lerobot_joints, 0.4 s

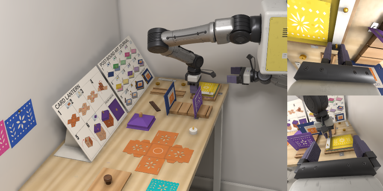R joints 16 2 -67 93 56 -15 139, 323 251 950, 21 97 -6, 98 -21 0, 94. L joints 31 81 -75 115 60 -56 -59, 306 444 865, 1 0 -100, -98 20 -1, 21. Torso joints 446. Base. Camera -1720 342 1937, 86 16 -47, 15 -99 -6
{"right_j1.pos": 16.0, "right_j2.pos": 1.8, "right_j3.pos": -66.5, "right_j4.pos": 93.3, "right_j5.pos": 56.4, "right_j6.pos": -15.1, "right_j7.pos": 139.2, "right_grip.pos": 100, "left_j1.pos": 31.4, "left_j2.pos": 80.9, "left_j3.pos": -75.0, "left_j4.pos": 115.1, "left_j5.pos": 60.2, "left_j6.pos": -55.9, "left_j7.pos": -59.4, "left_grip.pos": 22, "t1.pos": 445.9, "forward.pos": 0.0, "left.pos": 0.0, "turn_left.pos": 0.0}

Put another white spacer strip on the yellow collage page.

{"right_j1.pos": 16.0, "right_j2.pos": 1.8, "right_j3.pos": -66.5, "right_j4.pos": 93.3, "right_j5.pos": 56.4, "right_j6.pos": -15.1, "right_j7.pos": 139.2, "right_grip.pos": 100, "left_j1.pos": 31.1, "left_j2.pos": 79.9, "left_j3.pos": -75.2, "left_j4.pos": 114.1, "left_j5.pos": 59.6, "left_j6.pos": -55.9, "left_j7.pos": -59.3, "left_grip.pos": 38, "t1.pos": 445.9, "forward.pos": 0.0, "left.pos": 0.0, "turn_left.pos": 0.0}
